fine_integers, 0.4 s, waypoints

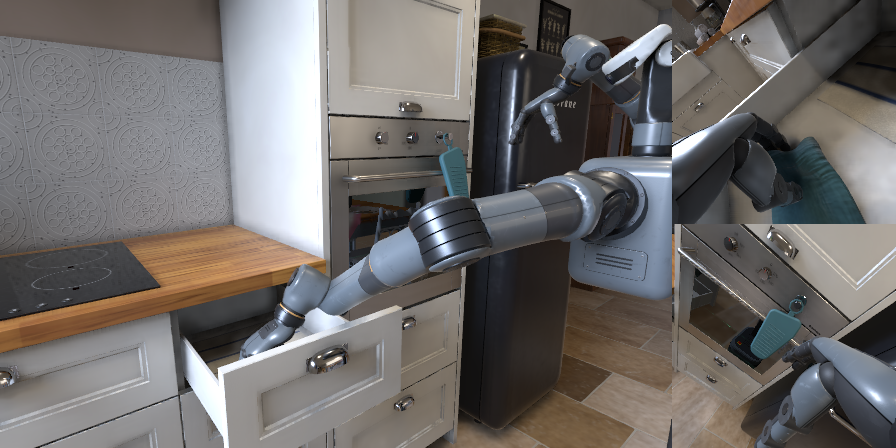R 343 -130 1216, 0 0 -100, 100 0 0, 96, tips 17 -13 122, 29 106 123, 6 107 125, -18 107 121. L 491 633 727, 5 -7 -100, -16 -99 6, 45, tips 17 -15 124, 26 -76 125, 6 -77 125, -15 -78 122. Camera -194 946 1201, 79 -58 -19, -60 -80 -1
34316,-13048,121622,-22200,-22220,4,9600,1684,-1269,12194,2906,10596,12350,560,10699,12461,-1797,10678,12108,49066,63283,72705,30674,-2447,869,4530,1679,-1481,12368,2620,-7633,12516,560,-7690,12463,-1539,-7839,12154

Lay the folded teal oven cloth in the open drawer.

34320,-13078,121622,-22202,-22219,1,9600,1682,-1267,12195,2905,10593,12351,560,10697,12462,-1797,10676,12109,49169,63915,72776,30676,-2445,876,5106,1679,-1294,12352,2641,-8075,12440,560,-7936,12428,-1591,-7994,12133
